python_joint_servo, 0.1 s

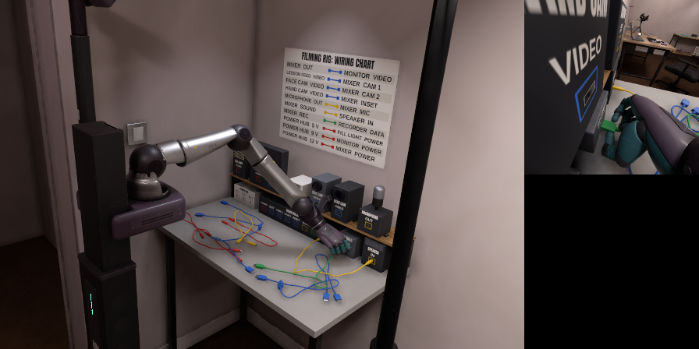R joints 6 84 -33 64 -42 12 144, 670 -355 26, 47 -8 -88, -11 -99 4, 9, tips 17 30 106, 18 65 108, 7 43 73, -10 41 62, -21 39 58. Torso joints 790. Base. Camera -594 -1186 858, 66 67 -34, 72 -69 5
arm.servo_j([0.100, 1.465, -0.580, 1.112, -0.741, 0.202, 2.509])
arm.gripper.move(0.009)
arm.move_thumb(0.017, 0.030, 0.106)
arm.move_index(0.018, 0.065, 0.108)
arm.move_middle(0.007, 0.043, 0.073)
arm.move_ring(-0.010, 0.041, 0.062)
arm.move_little(-0.021, 0.039, 0.058)
torso.move(0.790)
base.move(0.000, 0.000, 0.000)

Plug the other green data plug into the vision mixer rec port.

arm.servo_j([0.101, 1.464, -0.580, 1.113, -0.741, 0.201, 2.509])
arm.gripper.move(0.010)
arm.move_thumb(0.017, 0.028, 0.106)
arm.move_index(0.017, 0.067, 0.108)
arm.move_middle(0.006, 0.043, 0.074)
arm.move_ring(-0.010, 0.041, 0.065)
arm.move_little(-0.021, 0.039, 0.059)
